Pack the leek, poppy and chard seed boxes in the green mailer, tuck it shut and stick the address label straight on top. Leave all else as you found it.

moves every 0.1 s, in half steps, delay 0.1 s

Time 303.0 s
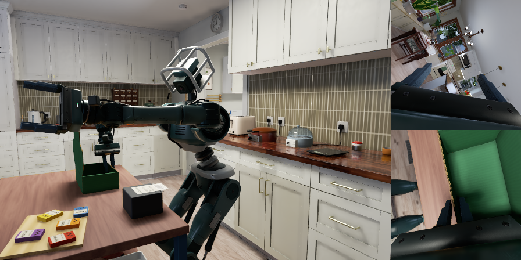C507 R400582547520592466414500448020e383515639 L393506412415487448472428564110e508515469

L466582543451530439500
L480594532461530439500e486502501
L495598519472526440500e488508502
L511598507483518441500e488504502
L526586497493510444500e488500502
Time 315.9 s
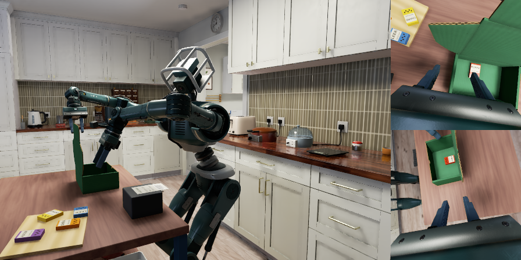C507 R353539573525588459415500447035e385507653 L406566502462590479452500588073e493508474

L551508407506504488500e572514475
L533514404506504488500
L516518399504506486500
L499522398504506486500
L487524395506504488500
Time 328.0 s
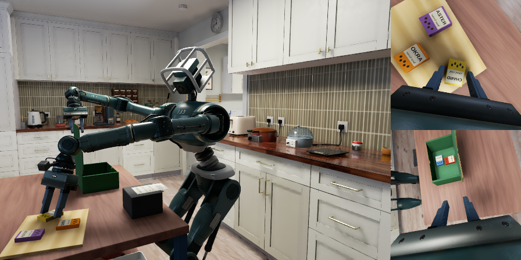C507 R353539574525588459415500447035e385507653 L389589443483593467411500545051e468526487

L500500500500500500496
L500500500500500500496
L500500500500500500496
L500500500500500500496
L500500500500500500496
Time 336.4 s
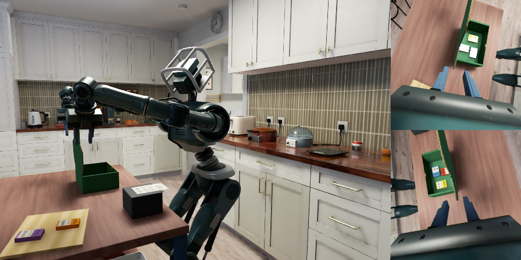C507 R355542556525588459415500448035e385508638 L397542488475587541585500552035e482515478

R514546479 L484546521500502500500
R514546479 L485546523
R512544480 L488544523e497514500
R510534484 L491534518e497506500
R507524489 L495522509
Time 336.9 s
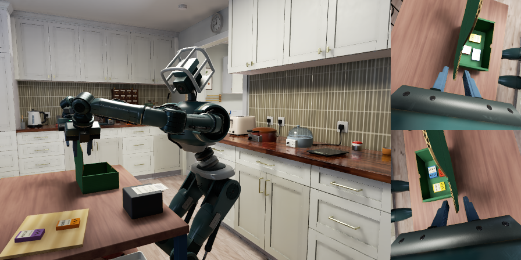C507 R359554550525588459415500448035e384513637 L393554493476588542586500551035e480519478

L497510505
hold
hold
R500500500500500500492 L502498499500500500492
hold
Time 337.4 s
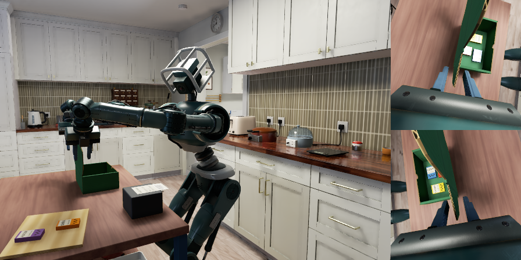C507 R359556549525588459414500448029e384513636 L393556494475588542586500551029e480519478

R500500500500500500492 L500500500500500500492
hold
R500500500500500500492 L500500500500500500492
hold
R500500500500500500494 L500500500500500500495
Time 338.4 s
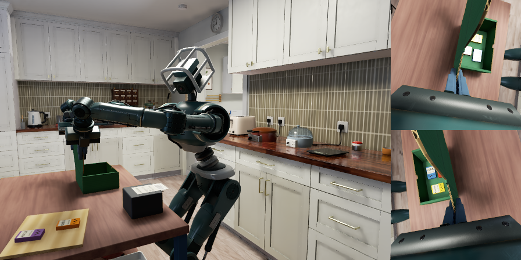C507 R359556549525588459414500448002e384513636 L393556494475588542586500551002e480519478

R503500500500508500500 L501500502500492500497
R506500501500516500500 L503500503500484500500
R510500502498528501500 L505500506498472501500
R513500503498540501500 L506498508498460501500
R515500503498548501500 L509498511500452500500
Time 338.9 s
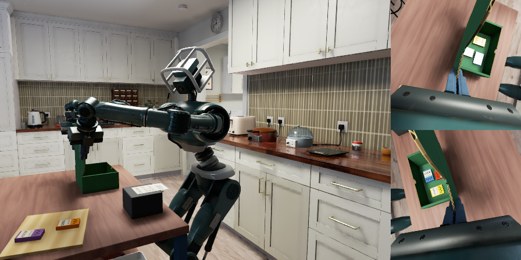C507 R361556550515587454406499467002e384511644 L394556495467588535574501568002e486519475

R514500501498550501500e508470535 L510500512501450502500
R516502500498552501500 L509500514500448503500
R517502499498552501500 L507498515500448503500
R517502499497550503500 L505498516500448503500
R516502497497550503500 L505500516499448506500
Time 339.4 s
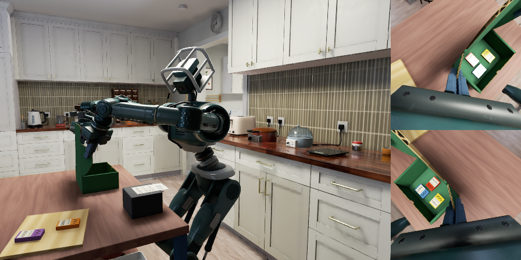C507 R365556550490586450401498515002e386503651 L397556498452587515533502594002e495515472

R517502496495552504500 L504500517499448506500
R516502495495552504500 L504500517501450507500
R516502495495550504500 L502502519501450507500
R515502493494550505500e515462467 L501502517502450509500
R515504493491550505500e514466460 L498502517502450509500
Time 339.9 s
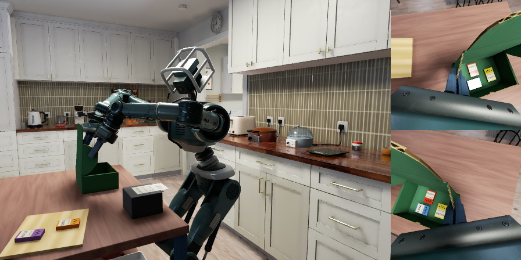C507 R369556550465583457420497560002e390493646 L398556503445583489485503599002e494511473

R514504491491548505500 L499502518503450510500
R514504491489546506500 L499504518502452512500
R513506494488542510500 L501504517500458516500e467490516
R514510499484530515500 L504508515495470519500e479492512
R515512503484518521500 L510510512490482523500e488506504
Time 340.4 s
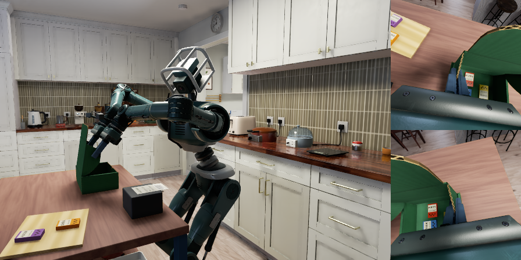C507 R373558549443575466449501586002e392489636 L399558507444575465446499584002e486509477

R515516506483508527500 L514514511486492527500e496516498
R515520506483502529500 L513516510484498528500
R515522509481500531500e494518474 L513518510483500529500
R513522507484500528500 L512518508483500527500
R511518504488500520500 L511516507488500520500
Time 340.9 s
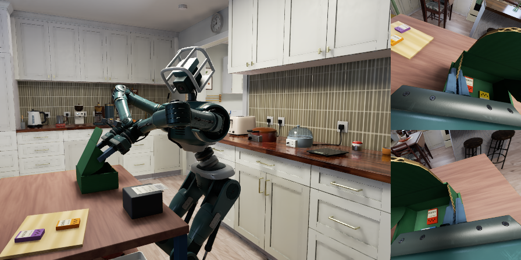C507 R377562551425551458452503588002e391492630 L403562510428551453444497583002e484515477

R508512501492500512500 L507510505492500512500
R503508500497500505500
hold
R502504499
hold
R502504499500498500518
hold
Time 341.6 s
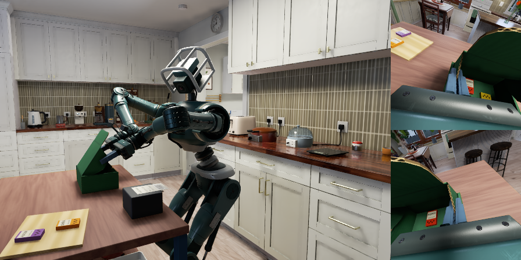C507 R378563551422544456452503588002e391494628 L404563510425544451444497583002e483517477

L498500501502500499500
hold
R500498500
R507492505503500497500
R516484510507498492500
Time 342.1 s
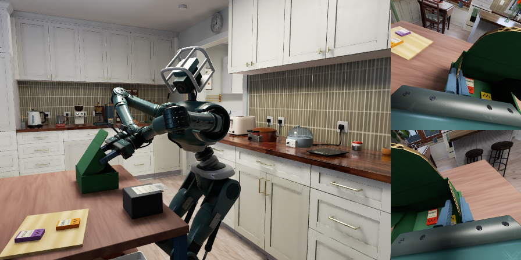C507 R379564551422545456452503587020e391494628 L404563511425545452444497583002e483517477

R532470520513496484500e515460534
R544460532515496477500e522448549
R541458538510496468500
R530466543506496459500
R508482548493498447500
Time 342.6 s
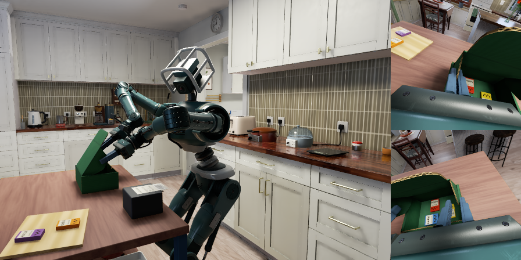C507 R388555559436564458449505586020e394485645 L404563510425545451444497583002e483517477

R489496550481500438500
R479498548476502435500
R482496541476504432525e512564614
R488494523476504432500e510558579
R492490506474502433500e502556547
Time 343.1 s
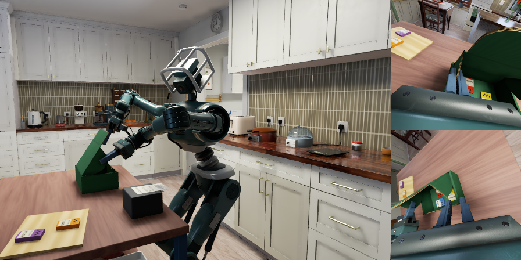C507 R385552571480581444466547581029e395500678 L404563511425545451444497583002e483517477

R495488494474502433500
R499484486476502432500
R499482480476502432500
R498480478474502433500
R499480480474504433500
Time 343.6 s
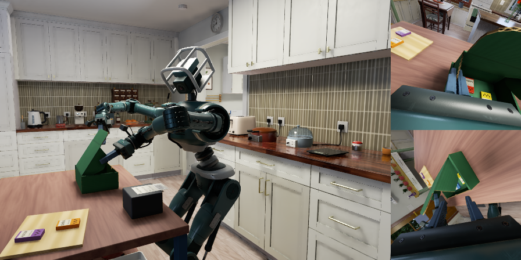C507 R384548568526562426508575566045e393514680 L404563510425545451444497583002e483517477

R498478481476504432500
R495476481474502433500
R492474481476502435500
R495476478478502441500
R500480474481502448500
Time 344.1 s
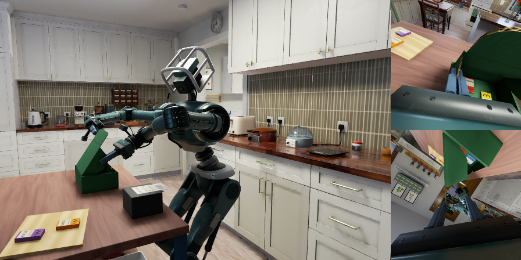C507 R382541563551519416556568548045e389526675 L404563510425545451444497583002e483517477

R509488467488502466500
R520494461493500482500
R527496455e489504470
R527498455e489494470
R522500464
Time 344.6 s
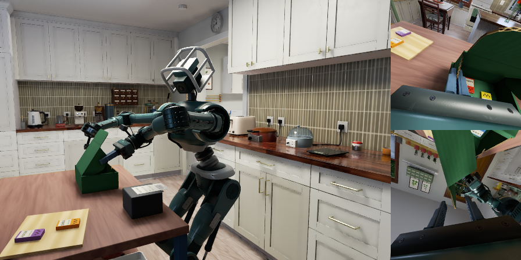C507 R387539552552500415570557543045e386529668 L404563510425545451444497583002e483517477

R515500477500502500492
R507500489 L500500500
R503500497500500500492
hold
R498500501500500500492
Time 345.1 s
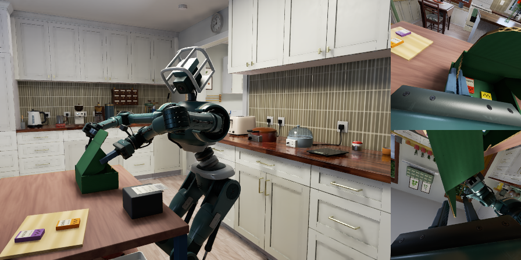C507 R389539549552500415570557543032e386530666 L404563510425545451444497583002e483517477

hold
R500500500500500500492
R500502500
R500502500500500500493
hold
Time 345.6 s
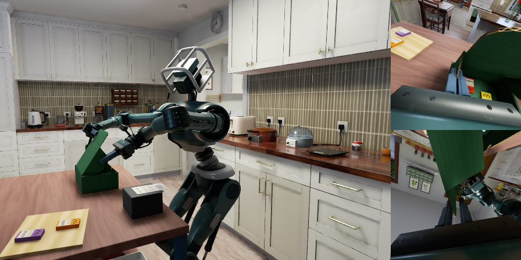C507 R389539549552500415570557542012e386530666 L404564510425545451444497583002e483517477

R500502500500500500497
hold
R501504502501500502497
R501504502
R501504502502498499500
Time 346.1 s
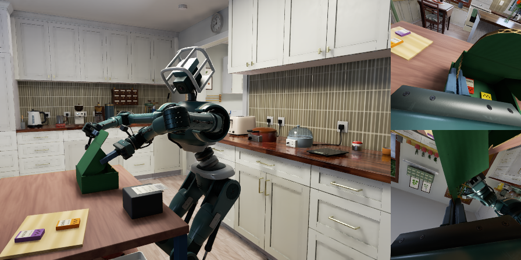C507 R389538549551499414570558541002e386530666 L404564511425545452445497583002e483517477

hold
hold
L499500498500500500518
hold
L500500500
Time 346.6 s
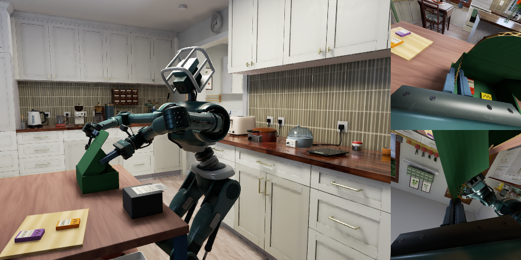C507 R389539549552499414570558542002e386530666 L404563510425545452445497583017e484517477

hold
L505496503502500499500
L513490507503502495500
L527478514506502485500
L542462523510504477500e522456498
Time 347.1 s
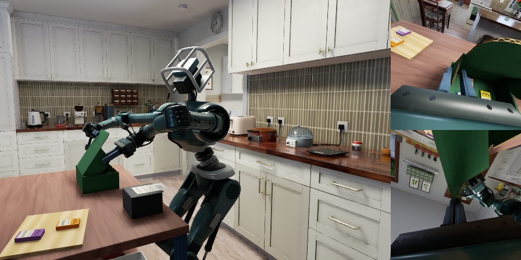C507 R389539549552499414570558542002e386530666 L407561512427550453445498584020e485515476

L554458518513506474500e539450494
L559464496514506473500e564462484
L557478459514504473500
L548494420514502476500
R502504499501500502500 L523504404514500476500
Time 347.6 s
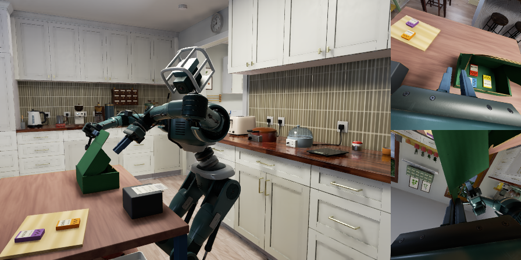C507 R389539549552499415570558542002e386530666 L422553506440571464448500586020e506508471

L485508409514500476500
R503508503499500506500 L445510423514500476500
R505510503496500508500 L416512434514500473500e433490513
R507514505494500512500 L401514444516500472500e405488523
R508516507494500515500 L398514454515500475500e394496532
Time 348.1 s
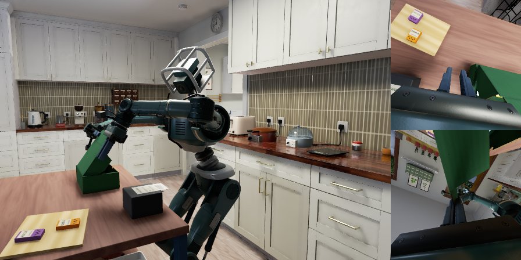C507 R391540549552499414566563540002e386531667 L406556485460588476448500585020e499509472

R509516508493500516500 L405520482514500476540
R511518507493500516500 L413526519512500480540
R511516507493500516500 L420532557509500482540
R511516507493500516500 L428534586507500484540
R509514508493500516500 L435534604505500491540
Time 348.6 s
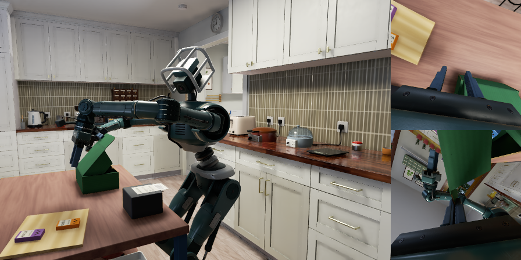C507 R394543551552499415556575534002e387534670 L383563493478597487448499585052e469511487

R509514508493500516500 L442532609502500496540
R509512505493500513500 L446530608502500499540
R507510505496500511500 L448528607500500500540
R504506502498500507500 L457532586500500500500
L471540557
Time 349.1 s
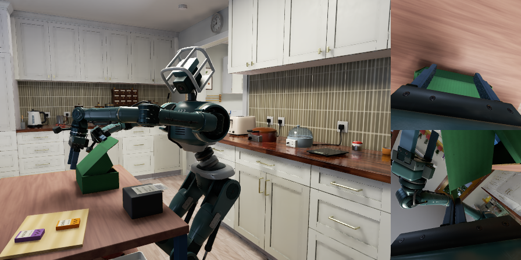C507 R396546553552499414548583529002e388536671 L368572522480597488448500585102e452516507

L486542530
L500536513
L508524507
L510512502
L505504503
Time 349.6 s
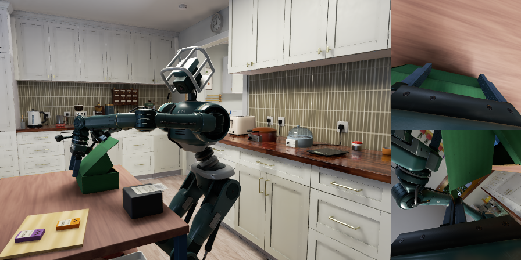C507 R396546553552500415548583529002e388536671 L368579525480597488448500585110e450520509

L504500502
hold
hold
hold
R501504502496500508500
R503506503491500518500
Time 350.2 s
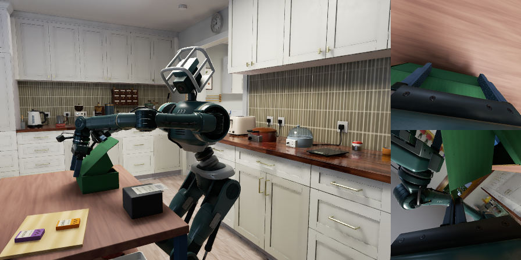C507 R396546553552499415548583529002e388536671 L369579525480597488448500585110e451520508

R504512502483500529500
R504518502476500540500
R504520502472500548500
R504520502470500552500
R501522502469500551500
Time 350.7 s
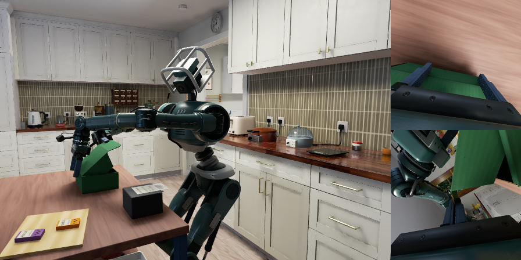C507 R397550553552500415517598510002e389541672 L369579525480597488448500585110e451520508

R500522500471500550500
R497520497471502550500e503518497
R496520495471502547500
R496516495478500536500
R496510498486502524510
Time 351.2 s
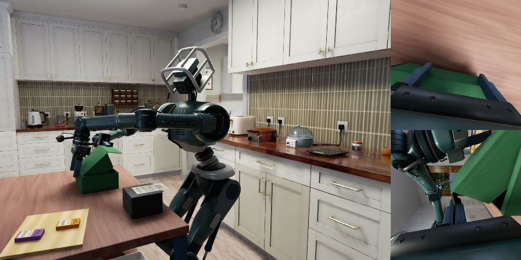C507 R397555553552499415473595483002e391547671 L369579525480597488448500586110e451520508

hold
R499504498
R499504498500500500500
R499502498501500502500
R497502497507504502500
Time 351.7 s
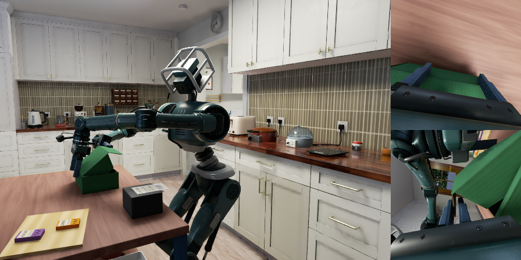C507 R397556553552500415466591478013e391548672 L369579525480597488448500585110e451520508

R496504498515508506503
R494506499524512514500
R494508499535518521504
R493508501542522523500
R493506503543522524504
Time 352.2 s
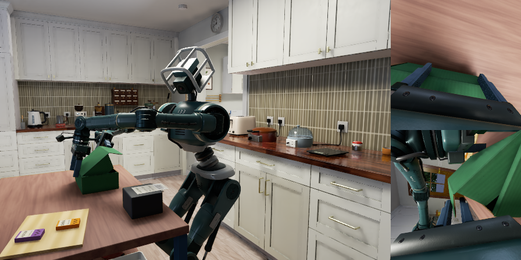C507 R396557553542524412453588502019e389534675 L369579525480597488448500585110e451520508

R491504505544522526500
R493504503544524526504e498388478
R491502505544524526500e504386466
R492502506541524526507e512382457
R491502508536520522500e516398456
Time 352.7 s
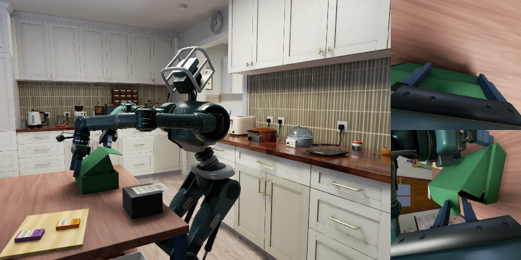C507 R395557554514564424439566544033e390504669 L369579525479597488448500585110e451520508

R491504508528516516511
R488506510518510509500
R489508509507504502513
R489510509
R491510508500502500512
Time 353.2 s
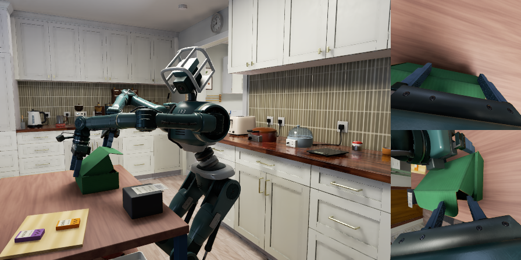C507 R393558557501576435437551559058e392496665 L369579525479597488448500585110e451520508

R488510507500502500500
R491510508499502498505
R491508505
R493506503
hold
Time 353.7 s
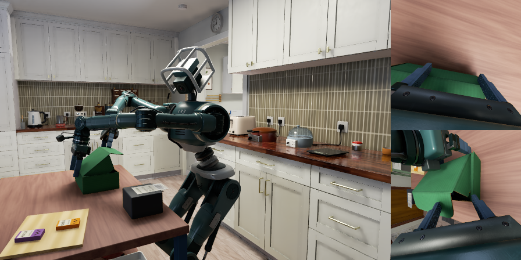C507 R392560558501575434437552558073e391498667 L369579525479597488447499585110e451520509

hold
R496504501
hold
R496504501501502502505
R492506499498502507500e497508503
R487510497493502513500
R482514494483500524500e496524511
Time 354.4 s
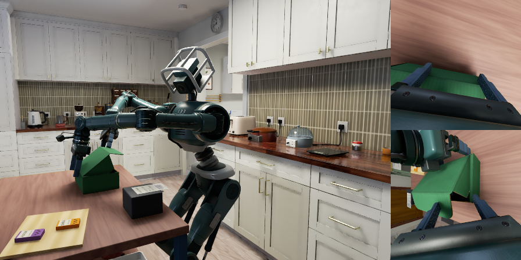C507 R391560558499574433435551557078e391499668 L369579525479597488447499585110e451520509

R477516490477498532500e492546519 L501502502
R474516490474500534500e489570524
R471516487473500537500e488592523 L501500502
R469518487478502533500 L501500502497504503500
R468524490485504525500 L500500503493504508500
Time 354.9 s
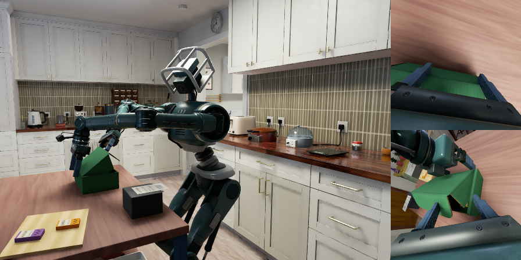C507 R386563555482553417419540543079e389518674 L368579525479597487447499585110e451520508

R475530495491506515500 L500498503492502512500
R484534500498506507500 L500498503488502517500
R496530501 L500496503486504524500
R503526503501504502500e501530502 L500496500483502527500e510492481
R504522505e501532502 L500496500483502527500e511480486
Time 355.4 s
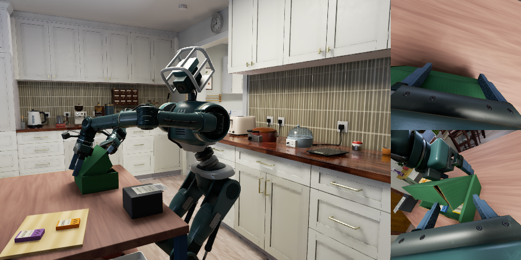C507 R384570554477545414416535541078e389528674 L368577525463590478447499585110e454517503

R504520505e503524503 L498498501484502528500
R504516505e503522507 L500498500483500529500
R507514505e504520505 L500498500481500528500
R505512506e505520506 L498498501485500523500
R503508503e504518502 L500502503491502518500
